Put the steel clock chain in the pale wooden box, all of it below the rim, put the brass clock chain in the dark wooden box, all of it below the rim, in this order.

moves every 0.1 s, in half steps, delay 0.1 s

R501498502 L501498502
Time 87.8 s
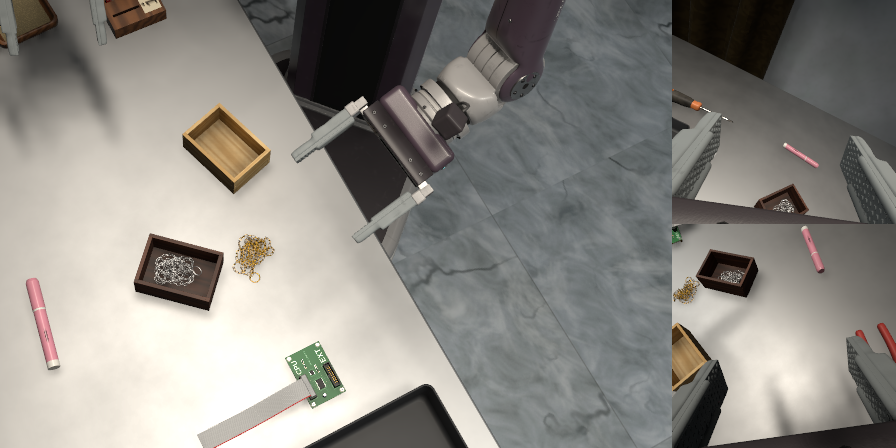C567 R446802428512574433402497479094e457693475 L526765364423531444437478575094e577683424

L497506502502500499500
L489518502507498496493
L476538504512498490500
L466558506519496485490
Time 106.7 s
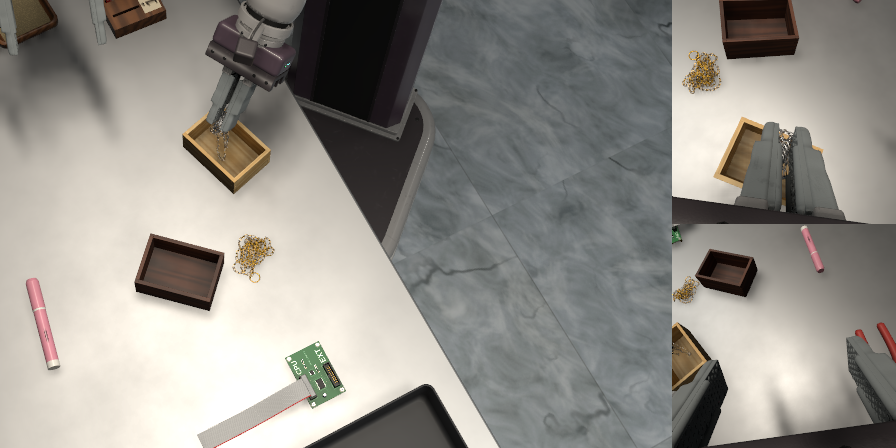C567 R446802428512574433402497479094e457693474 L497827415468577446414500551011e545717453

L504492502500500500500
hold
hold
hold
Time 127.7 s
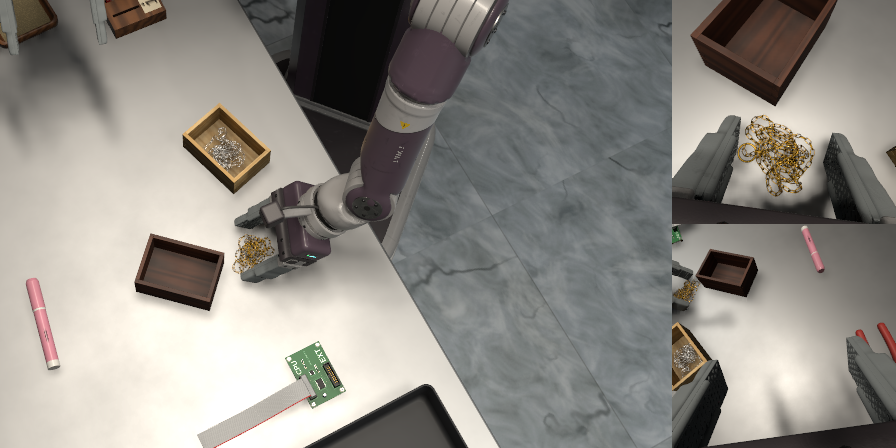C567 R446802428512574433402497479094e457693474 L507851382436577491486499599066e559744413

L499504496497500499496
hold
L501504494497498499496
hold
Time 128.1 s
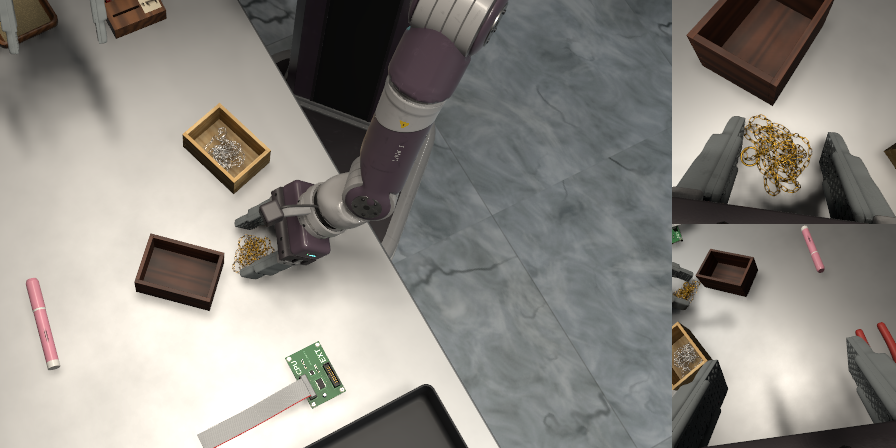C567 R446802428512574433402497479094e457693474 L507851382436577492487499599057e559744413

L500504493497500499496
hold
L501504494497498499496
hold
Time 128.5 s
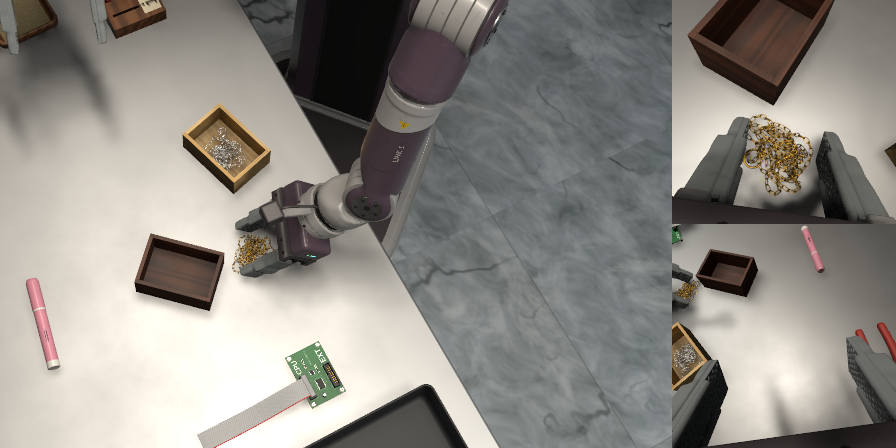C567 R446802428512574433402497479094e457693474 L507851382436577492487499599051e559744413

L499504496497498499496
hold
L498504497497500499496
hold
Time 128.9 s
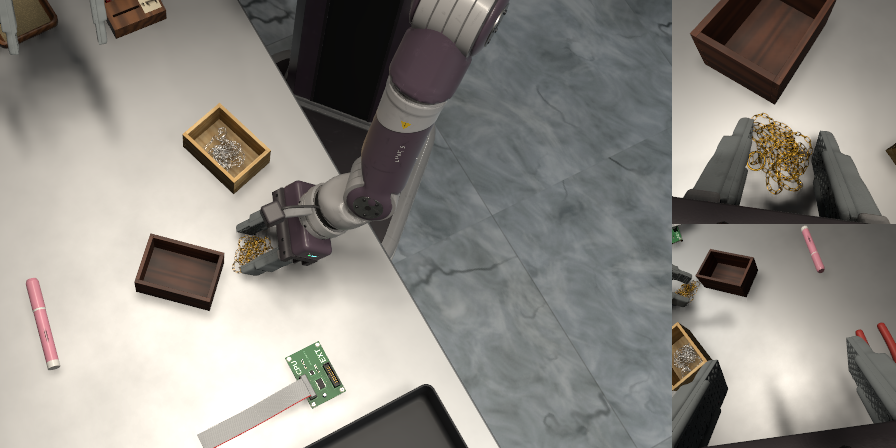C567 R446802428512574433402497479094e457693474 L508851382436577492486499599047e559743413

L498504494497498499496
hold
L497504492497500499496
hold
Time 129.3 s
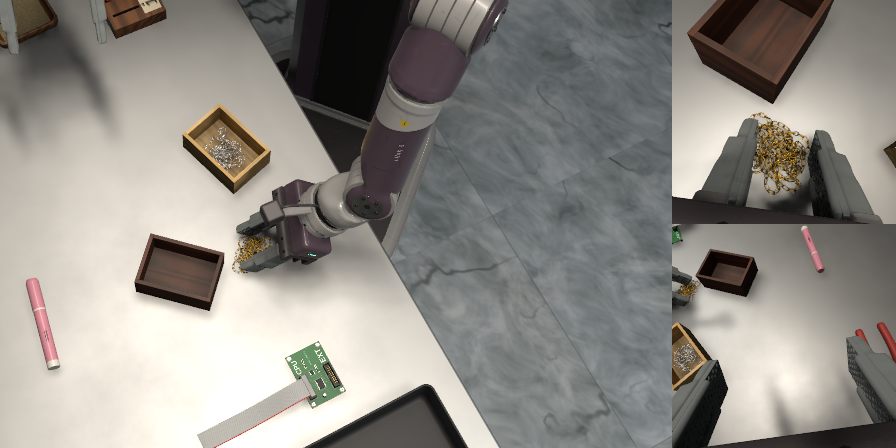C567 R446802428512574433402497479094e457693474 L508851382437577492486499599037e559743413

L498504497498498501496
hold
L498504497497498499496
hold
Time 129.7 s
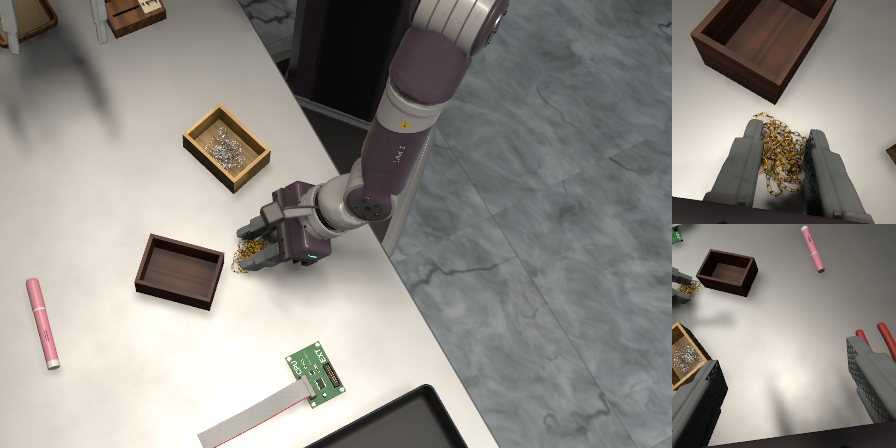C567 R446802428512574433402497479094e457693474 L508851382436577492486499599034e559744413

L498504497498500501496
hold
L498504494497500499496
hold
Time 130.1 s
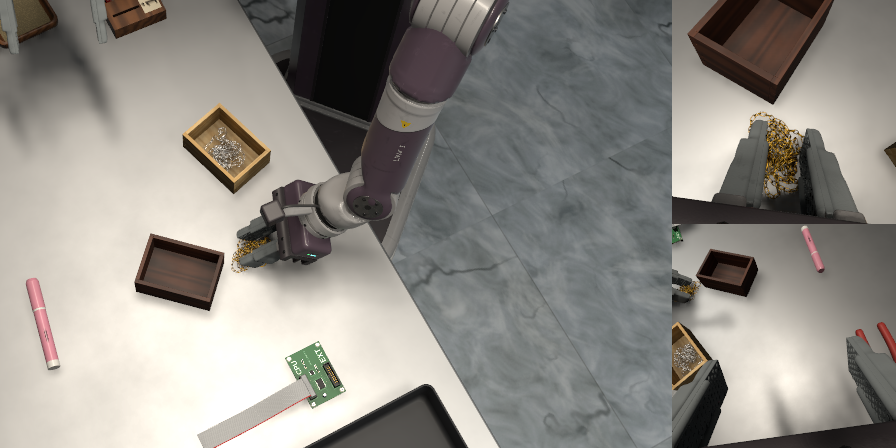C567 R446802428512574433402497479094e457693474 L507851382436576492486499599025e559744413

L498504494498498501496
hold
L498504497498500501496
L498504497499500498500
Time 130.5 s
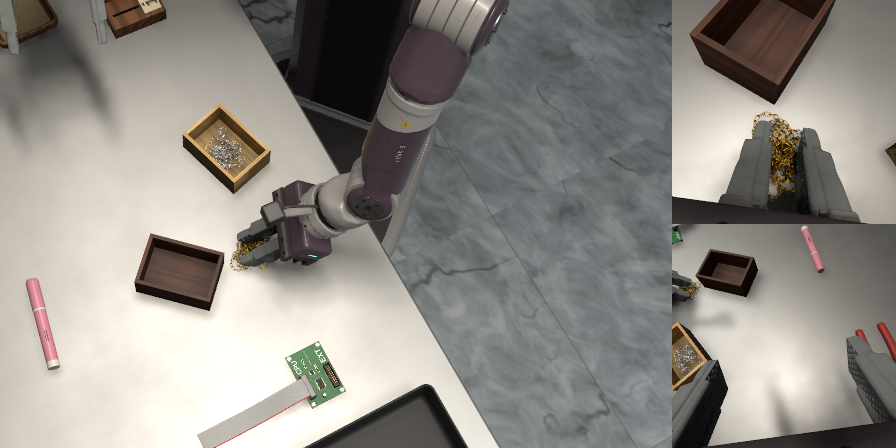C567 R446802428512574433402497479094e457693474 L508851382436576492486499599022e559744413

L498504497499498498496
hold
L499504498498500501496
hold
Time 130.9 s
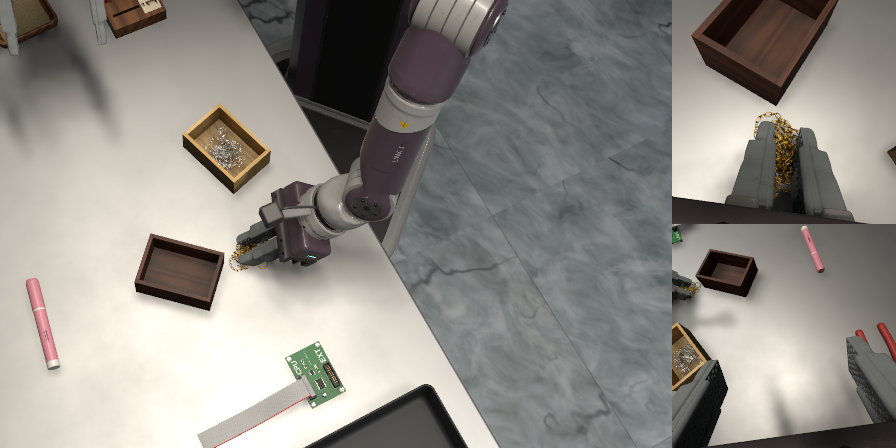C567 R446802428512574433402497479094e457693474 L507851381436577491486500599017e559744413

hold
hold
L500504500499500498496
hold
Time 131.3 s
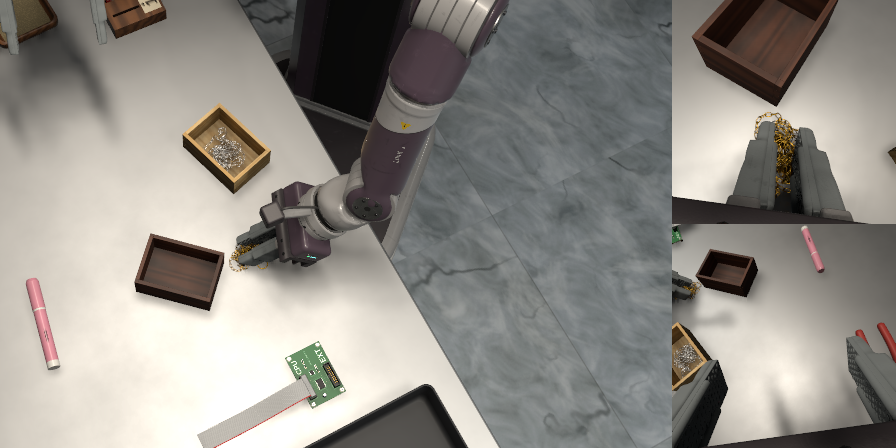C567 R446802428512574433402497479094e457693474 L507851381436576491486500599016e559744413

L500504500500500500505
hold
hold
L500488500
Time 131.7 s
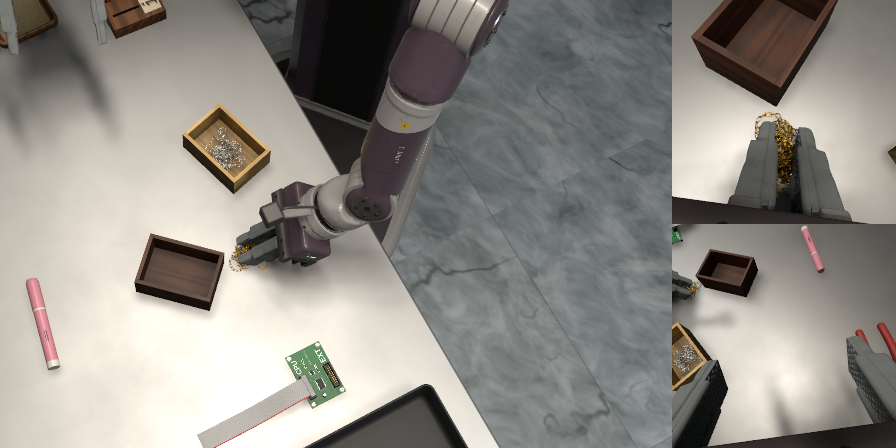C567 R446802428512574433402497479094e457693474 L507851381436576491486500599015e559744413

L500470500
L501452502500500500505
L502436503
L503422505500504500505
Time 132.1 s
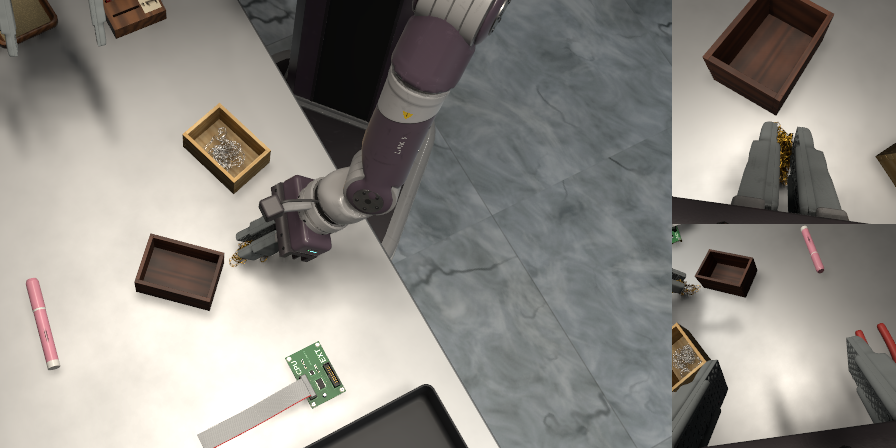C567 R446802427512574434402497479094e457693474 L507844381436577491486500599013e559738414

L502410503500508500500
L501400502500512500500
L501394502502514499500
L501394504503512501500
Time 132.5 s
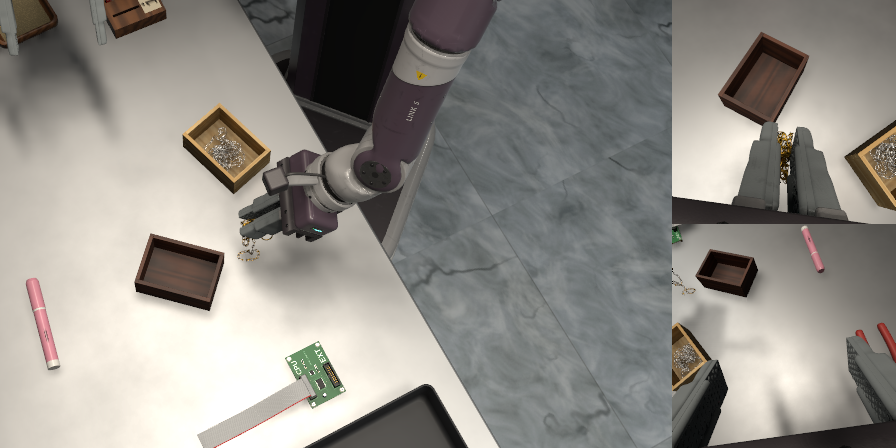C567 R446802428512574433402497479094e457693474 L507824381436577494492501600013e561722416

L501400504501512502500
L502424503500510500500
L502448503502508499500
L502474503
